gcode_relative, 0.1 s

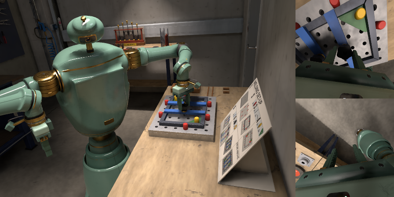R 366 -359 172, 1 0 -100, -100 1 -1, 50. L 406 331 104, 0 0 -100, 0 -100 0, 47. Base. Camera 1194 -438 674, -75 51 -42, 60 79 -10

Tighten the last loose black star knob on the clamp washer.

T2 G91 G1 X0.1 Y-0.3 Z-0.1 A-0.2 B0.0 C-12.5 S38.4
